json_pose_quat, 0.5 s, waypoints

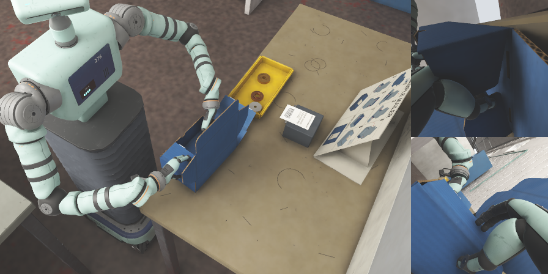R 440 -35 982, 25 55 -80, 13 80 59, 52, tips 12 7 104, 18 72 105, 3 71 105. L 465 164 933, 79 -14 -59, 26 96 12, 0, tips 20 -33 104, 17 -41 105, 4 -38 101. Base. Camera 816 -519 2063, -29 48 -83, 85 52 0
{"right": {"position": [0.440, -0.035, 0.982], "rotation": [0.099, 0.101, 0.942, 0.304], "gripper": 0.052, "thumb": [0.012, 0.007, 0.104], "index": [0.018, 0.072, 0.105], "middle": [0.003, 0.071, 0.105]}, "left": {"position": [0.465, 0.164, 0.933], "rotation": [0.452, 0.144, 0.880, -0.005], "gripper": 0.000, "thumb": [0.020, -0.033, 0.104], "index": [0.017, -0.041, 0.105], "middle": [0.004, -0.038, 0.101]}, "base": [0.000, 0.000, 0.000]}

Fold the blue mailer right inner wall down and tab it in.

{"right": {"position": [0.442, -0.034, 0.976], "rotation": [0.100, 0.089, 0.959, 0.248], "thumb": [0.013, 0.008, 0.104], "index": [0.018, 0.071, 0.105]}, "left": {"position": [0.465, 0.164, 0.932], "rotation": [0.459, 0.142, 0.877, -0.008], "thumb": [0.021, -0.068, 0.083], "index": [0.015, -0.018, 0.091], "middle": [0.005, -0.022, 0.087]}}
